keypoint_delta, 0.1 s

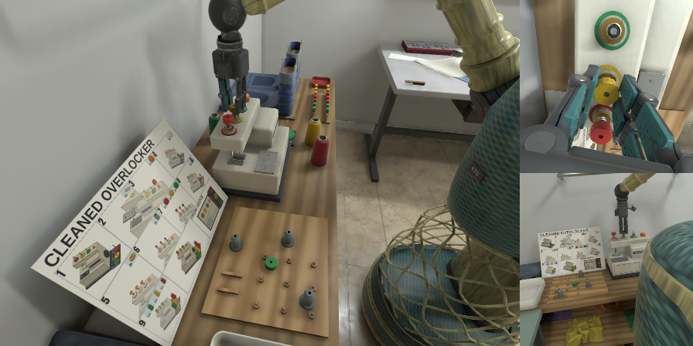R -74 374 719, 0 100 0, 93 0 -36, 27. Base. Camera 617, 0 66 75, 100 0 0

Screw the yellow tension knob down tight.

R500500500489501505510500496 B500500500
